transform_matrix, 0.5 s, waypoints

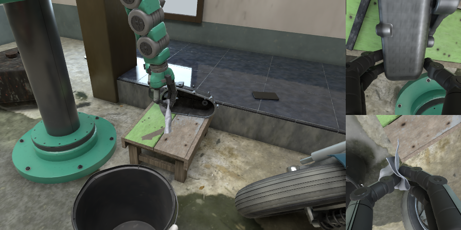R 612 -88 457, 17 14 -97, 52 83 21, 0, tips 0 -11 144, 12 1 145, -12 -1 146. L 428 271 325, 18 -6 -98, 3 -100 7, 54, tips 0 39 145, 12 -34 146, -12 -32 147. Camera 826 -808 903, -22 80 -55, 96 28 3
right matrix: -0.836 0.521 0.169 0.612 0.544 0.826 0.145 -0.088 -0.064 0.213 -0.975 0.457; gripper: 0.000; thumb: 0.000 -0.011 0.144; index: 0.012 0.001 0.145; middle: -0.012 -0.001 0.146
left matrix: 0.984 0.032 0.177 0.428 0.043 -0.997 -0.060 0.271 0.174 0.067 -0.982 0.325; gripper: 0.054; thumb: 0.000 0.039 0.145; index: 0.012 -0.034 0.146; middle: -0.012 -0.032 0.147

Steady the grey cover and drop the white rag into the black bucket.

right matrix: -0.721 0.685 0.102 0.604 0.692 0.719 0.067 -0.213 -0.027 0.118 -0.993 0.448; thumb: 0.000 0.001 0.138; index: 0.012 -0.007 0.141; middle: -0.012 -0.012 0.140
left matrix: 0.984 0.025 0.175 0.427 0.036 -0.998 -0.060 0.271 0.173 0.065 -0.983 0.325; gripper: 0.040; thumb: 0.000 0.018 0.141; index: 0.012 -0.017 0.143; middle: -0.012 -0.015 0.143
